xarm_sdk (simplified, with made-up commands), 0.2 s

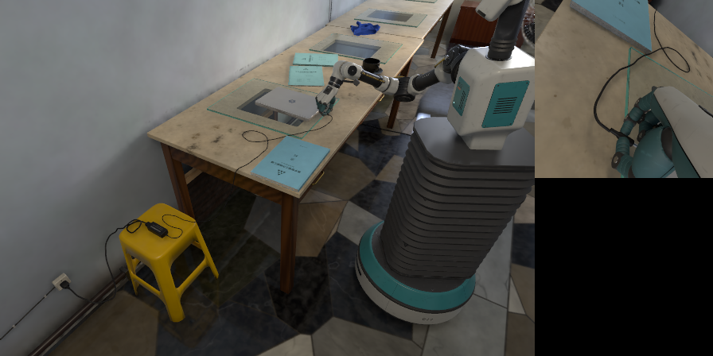R 493 -364 807, -1 -3 -100, 71 70 -2, 0, tips 18 37 106, 19 54 108, 6 45 63, -10 43 56, -22 42 51. Base. Camera 672 1032 1579, 6 -76 -65, -100 -7 -2
arm.set_servo_cartesian([493.3, -363.6, 806.9, -178.6, 0.9, 134.4])
arm.set_gripper_position(0)
arm.move_thumb(18.0, 37.2, 106.1)
arm.move_index(19.2, 54.4, 108.4)
arm.move_middle(6.4, 44.6, 63.4)
arm.move_ring(-10.2, 42.8, 56.4)
arm.move_little(-22.2, 42.1, 50.9)
base.move(0.0, 0.0, 0.0)

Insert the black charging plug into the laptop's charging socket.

arm.set_servo_cartesian([467.5, -401.9, 808.5, -179.4, -0.2, 143.9])
arm.set_gripper_position(3)
arm.move_thumb(19.6, 51.3, 98.4)
arm.move_index(21.8, 39.8, 97.8)
arm.move_middle(6.4, 45.1, 62.9)
arm.move_ring(-10.2, 42.8, 56.7)
arm.move_little(-21.8, 42.1, 50.8)
base.move(0.0, -0.1, 0.0)
